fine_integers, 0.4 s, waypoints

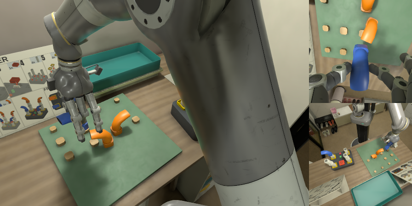R 377 482 213, -11 9 -99, -59 -81 -1, 35, tips 0 -31 175, 30 94 176, 0 27 177, -30 94 176. Camera -29 191 706, 73 6 -69, 16 -98 8
37691,48230,21349,-29369,9492,2033,3495,0,-3095,17532,3034,9426,17587,0,2730,17713,-3034,9427,17648

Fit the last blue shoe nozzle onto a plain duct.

43151,35775,25688,-28937,10514,2038,2014,0,-1666,17043,3034,9434,17579,0,540,17000,-3034,9416,17657
